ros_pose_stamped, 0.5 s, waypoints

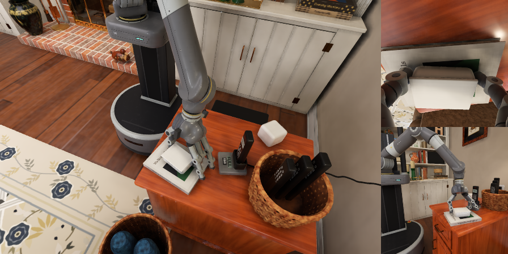R 520 448 44, 17 -6 -98, 34 94 0, 96, tips 0 -62 176, 30 109 168, 0 57 178, -30 110 168. Camera 889 592 661, -61 -20 -76, -36 93 4
pose: {position: {x: 0.5203, y: 0.4483, z: 0.0437}, orientation: {x: 0.172, y: 0.981, z: -0.016, w: 0.088}}
gripper: {position: 0.0963}
thumb: {thumb_x: 0.0000, thumb_y: -0.0622, thumb_z: 0.1760}
index: {index_x: 0.0303, index_y: 0.1089, index_z: 0.1683}
middle: {middle_x: 0.0000, middle_y: 0.0574, middle_z: 0.1781}
ring: {ring_x: -0.0303, ring_y: 0.1103, ring_z: 0.1681}

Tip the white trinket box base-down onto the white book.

pose: {position: {x: 0.5202, y: 0.4483, z: 0.0424}, orientation: {x: 0.172, y: 0.981, z: -0.016, w: 0.086}}
gripper: {position: 0.0972}
thumb: {thumb_x: 0.0000, thumb_y: -0.0633, thumb_z: 0.1760}
middle: {middle_x: 0.0000, middle_y: 0.0584, middle_z: 0.1781}
ring: {ring_x: -0.0303, ring_y: 0.1100, ring_z: 0.1684}
